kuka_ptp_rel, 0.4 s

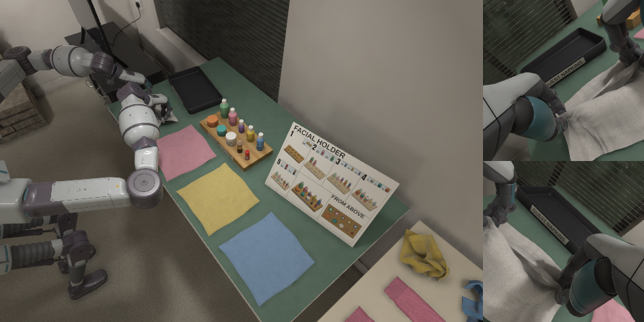R joints 113 30 -77 106 48 -83 63, 787 30 48, 0 -1 -100, 99 17 0, 0, tips 23 49 151, 30 68 154, 6 66 153. L joints 113 58 -76 113 58 -69 47, 776 227 50, 0 0 -100, -99 17 0, 0, tips 23 -69 148, 30 -88 154, 6 -87 153. Torso joints 281. Base. Camera 470 -1043 1054, 36 48 -80, 79 -61 -1

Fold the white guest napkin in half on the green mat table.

R: PTP_REL {A1 4.30, A2 -1.33, A3 1.66, A4 -2.98, A5 4.47, A6 -2.31, A7 -2.26}
L: PTP_REL {A1 4.72, A2 -1.08, A3 0.94, A4 -1.93, A5 4.51, A6 -3.16, A7 -2.13}
